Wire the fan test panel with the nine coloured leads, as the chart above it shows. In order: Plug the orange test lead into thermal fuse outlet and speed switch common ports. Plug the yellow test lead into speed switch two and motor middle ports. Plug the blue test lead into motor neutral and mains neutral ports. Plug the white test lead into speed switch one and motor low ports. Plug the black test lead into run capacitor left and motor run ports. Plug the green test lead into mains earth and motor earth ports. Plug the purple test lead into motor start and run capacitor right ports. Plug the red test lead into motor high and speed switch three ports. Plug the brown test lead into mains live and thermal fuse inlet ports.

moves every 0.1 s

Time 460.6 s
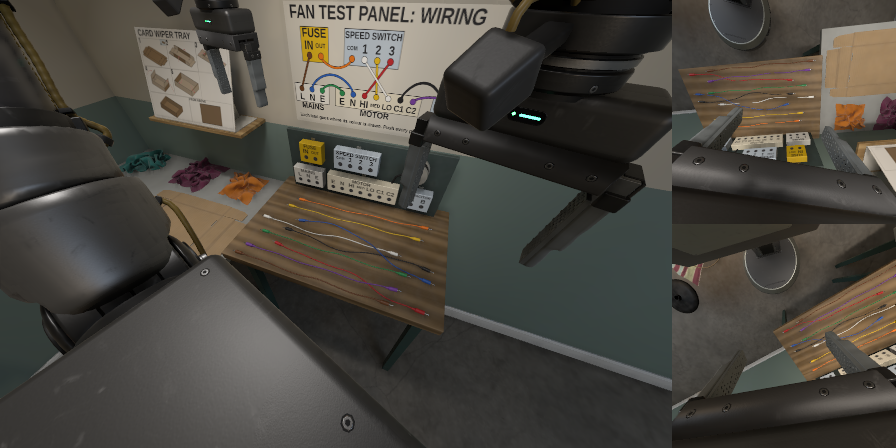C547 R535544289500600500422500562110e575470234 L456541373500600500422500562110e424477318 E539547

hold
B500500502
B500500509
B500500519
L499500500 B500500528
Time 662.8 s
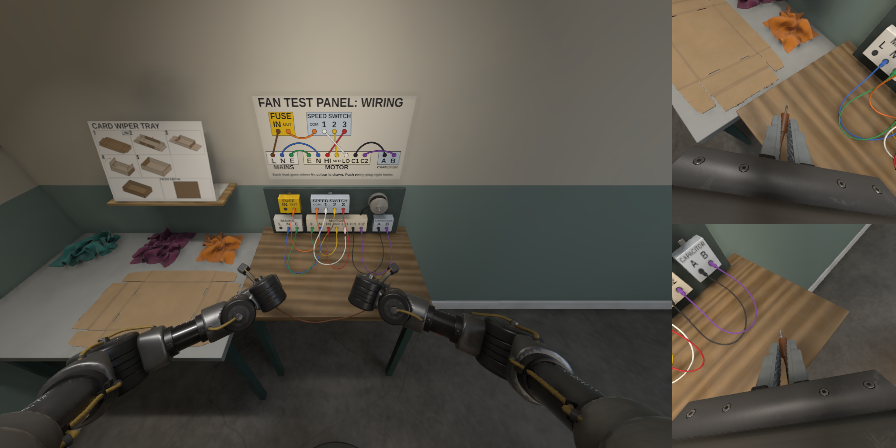C540 R546666362543571556579500439010e592624298 L435666361457571555579500562010e396623287 E500540

R489480501500485500500 L523480505501519500500e497503494
R487482500500487500500 L525483506501519500500e501506493
R484485500500489500500 L528486506500519500500e507510492
R482487499500490500500 L531488507500519500500
R479489498500492500500 L534490508500520500500
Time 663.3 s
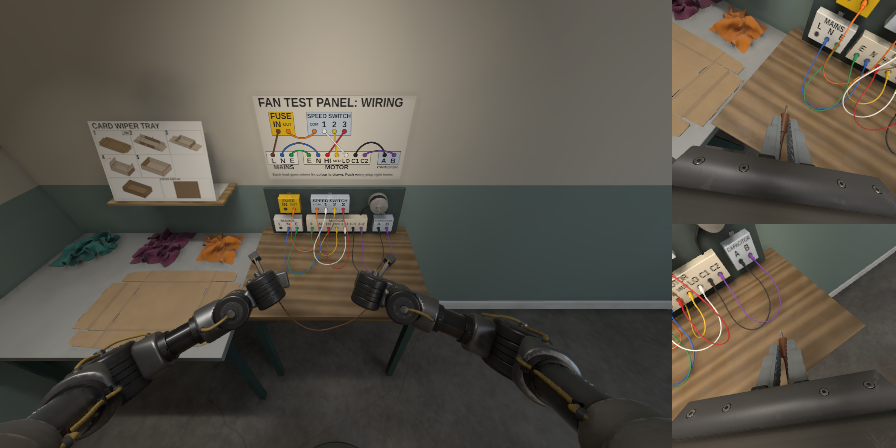C540 R539656363529571564591500459010e594624297 L450657365478571567595500530010e399627283 E500540

R477491497500493500500 L536492509500520499500
R476492497500493500500 L537493508500519499500e531522488
R476492497500493500500 L537493508501519500500e537522488
R476492497500493500500 L537493508501519500500e542520489
R478492497500494500500 L536493508501519500500
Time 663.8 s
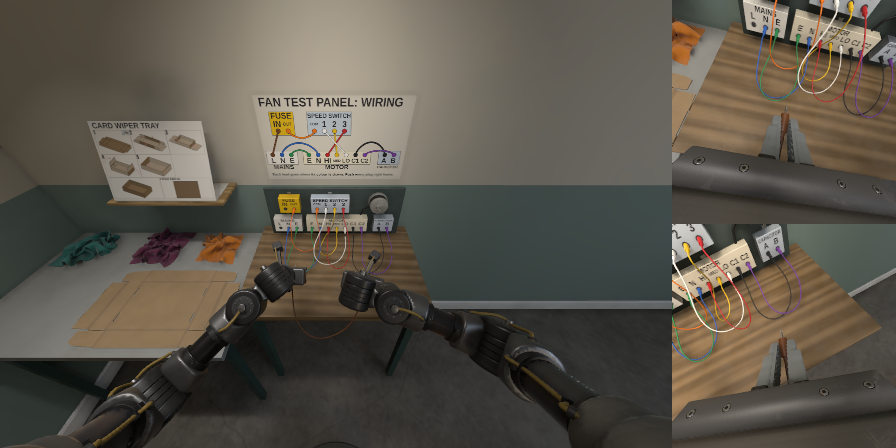C540 R527652361521571567595499470010e587624299 L468654369502571570600500498010e418639276 E500540

R482493498500495500500 L528494506500515500500
R486495498500496500500 L521497504500511500500
R492498499 L511497502500506500500
hold
L500500500
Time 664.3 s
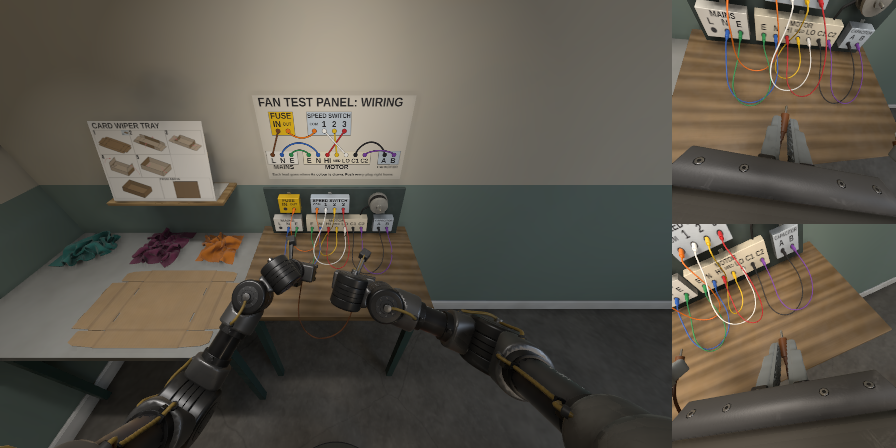C540 R520650360517571569597500477010e584625300 L479651372516571569597500477010e430642275 E500540

hold
hold
hold
B503500502
B511500506
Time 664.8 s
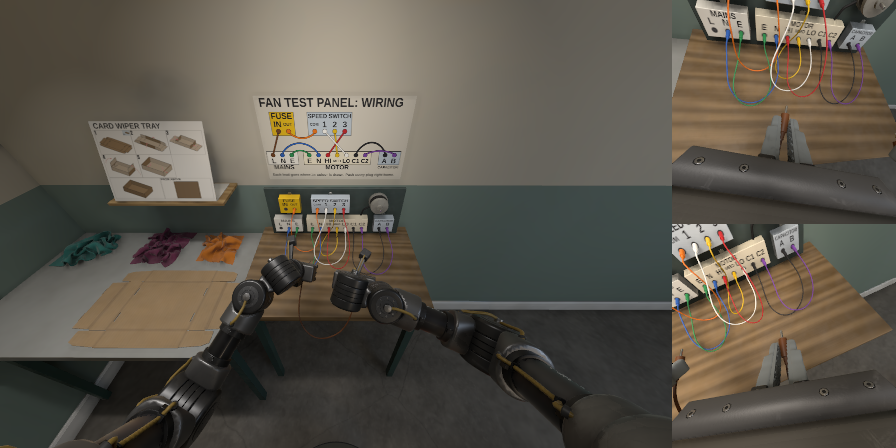C540 R520650360517571569597500477010e584625300 L479651372516571569597500477010e430641276 E500540

B524500512
B537501518
B548501525
R498503505 L498503505 B555501528
B560501530
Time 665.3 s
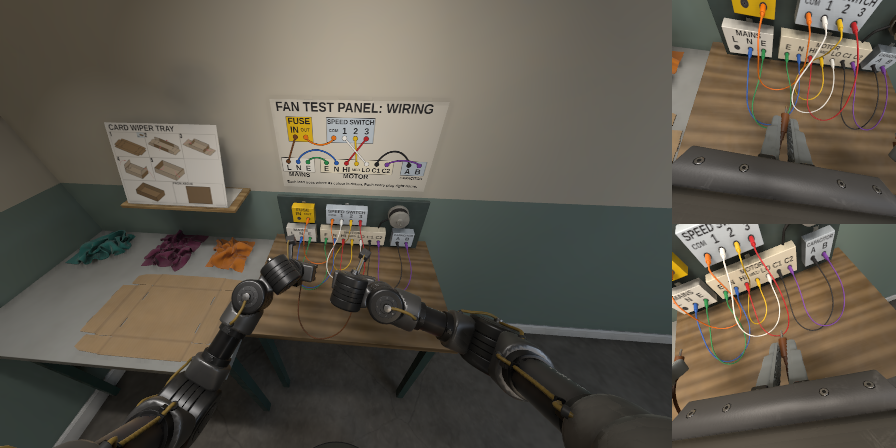C540 R519650360517571568597500477010e584625295 L478651371516571568597500477010e430641272 E500540

R499499499 B563502534
B564502535
B561502532
B556501528
B549501525
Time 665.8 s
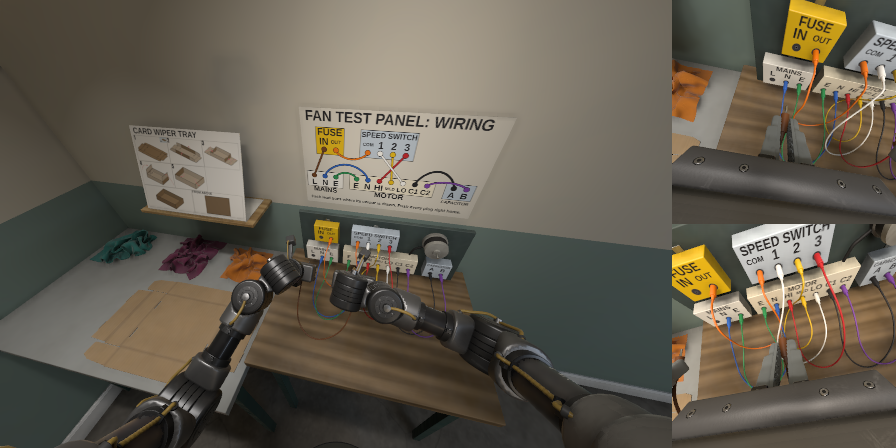C540 R519650360517571568597499477010e583625299 L478651371516571568597500477010e430641275 E500540

L501499498 B537501519
B525501514
R501497495 L501497495 B512500506
hold
hold
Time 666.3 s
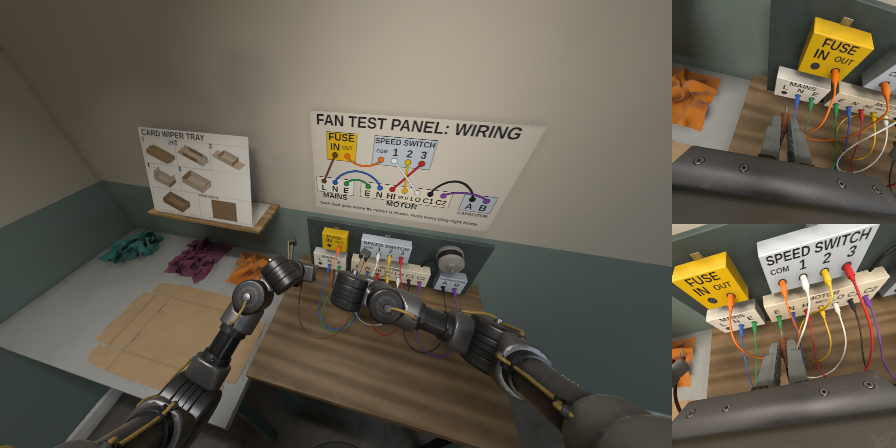C540 R520650360517571568597499477010e584625299 L479652371516571568597500477010e430641275 E500540

hold
hold
hold
hold
L500499499
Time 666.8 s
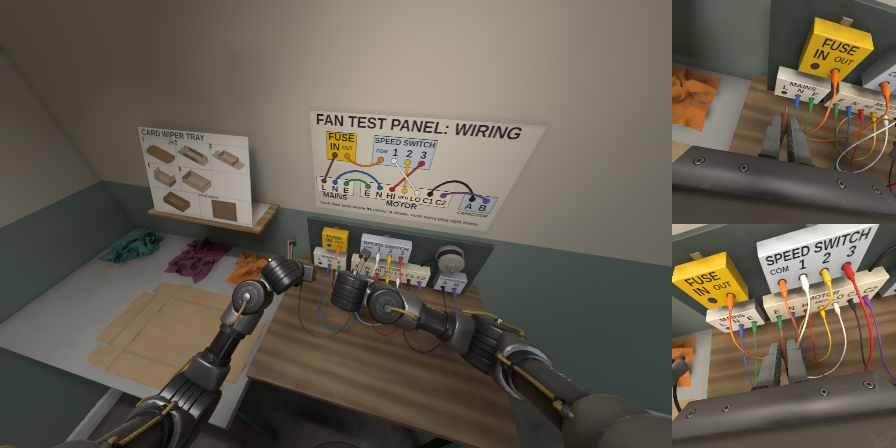C540 R520650360517571569597499477010e584625299 L479652372516571569597500477010e430641275 E500540

hold
hold
hold
hold
R500500501 L502504512
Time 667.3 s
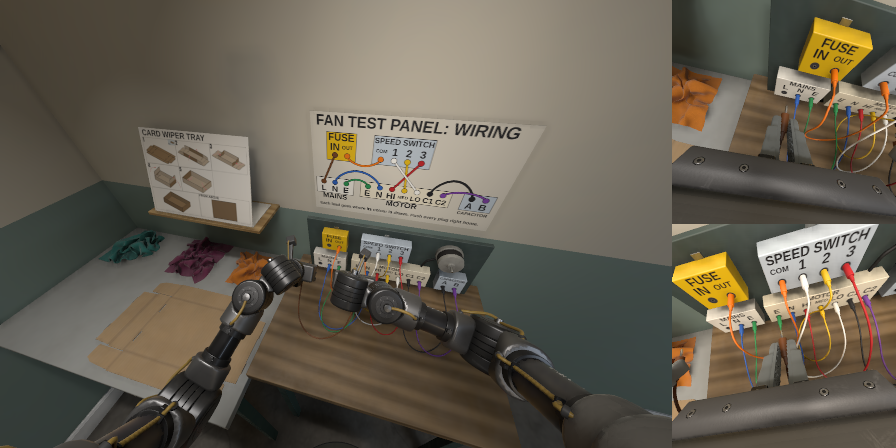C540 R520650360517571569597500477010e584625300 L479652372516571569597500477010e430641275 E500540

R501500502 L505511523
R501500505 L507526529
R502500506 L507541529e496489517
R502500506 L505547527e502492513
R502500506 L505547523e508493512
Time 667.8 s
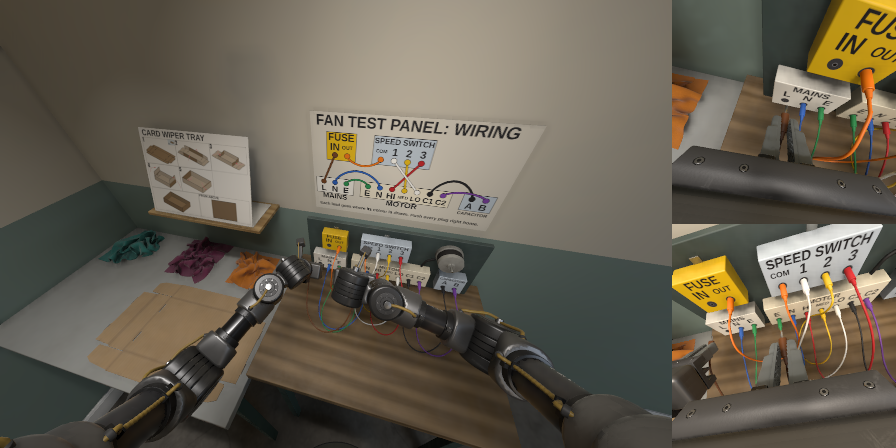C540 R521650363517571568597499477010e584625299 L482670387516571568597500477010e429636285 E500540

R501500506 L505543519e512494511
R501500505 L504537515
R502500504 L503522510
R501499503 L501508506
R500499502
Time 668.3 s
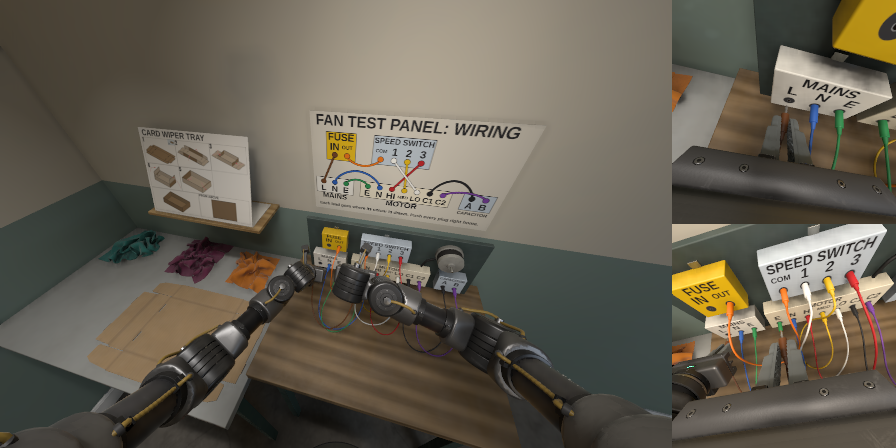C540 R521650365517571569597500477010e583624300 L483682393516571569597500477010e434633290 E500540

hold
hold
hold
hold
hold
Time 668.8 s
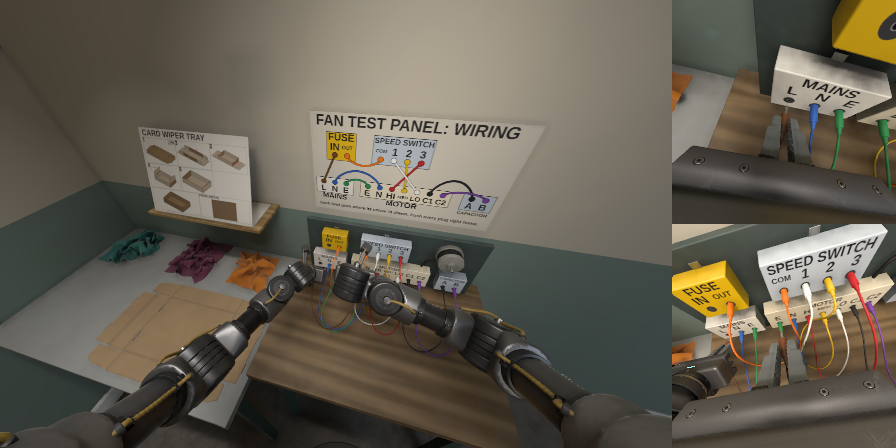C540 R521650365517571569597500477010e583624300 L484682393516571569597500477010e434633290 E500540

R500500499 L502500502
L503499505
L503499506
L502499506
L501500506
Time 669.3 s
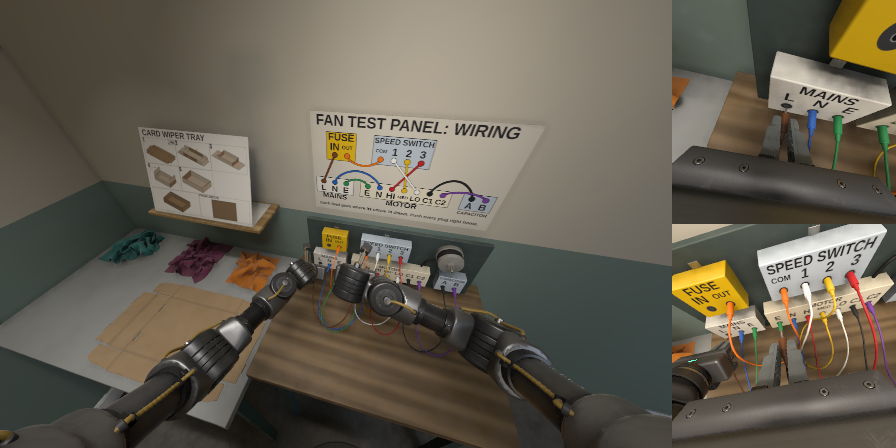C540 R521650365517571569597500477010e583624300 L485682395516571569597500477010e436631292 E500540

L501500506
L501500504
L501500503
hold
hold
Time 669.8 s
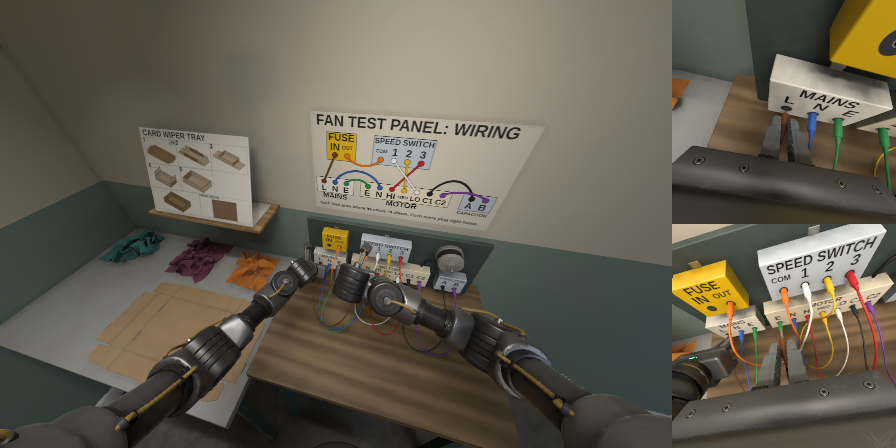C540 R521650365517571569597500477010e583624300 L485682397516571568597500477010e437631294 E500540

L502500507
L503500511
L503500512
L503500514
L503500512
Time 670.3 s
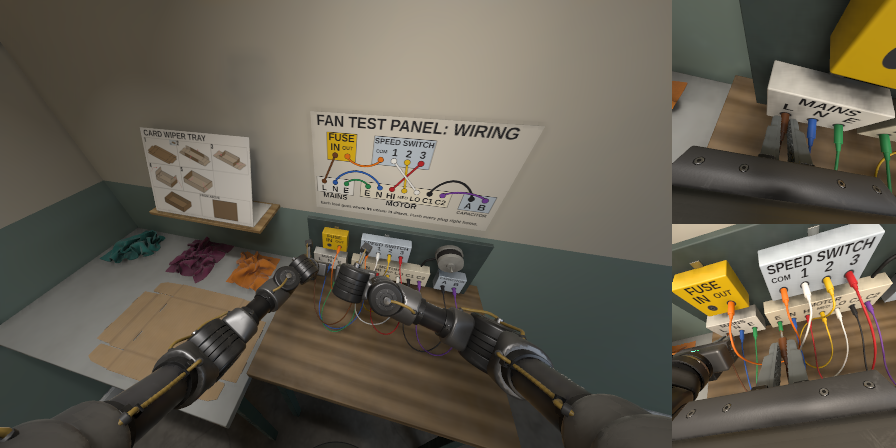C540 R521649366517571569597500477010e583624301 L486682400516572567597500477010e439628297 E500540

hold
L501500506
L501500503
L500500500
L500499499
